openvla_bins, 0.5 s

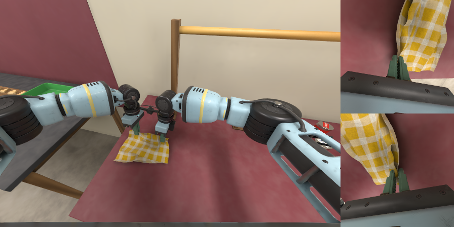R -34 121 553, -11 81 58, 27 -53 80, 9. L -169 95 581, 0 83 55, -29 53 -80, 3. Base. Head 0 45. Camera 1316, 0 -71 -70

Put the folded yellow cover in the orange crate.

126 116 103 142 130 124 10 125 115 104 140 130 125 0 128 128 128 128 128
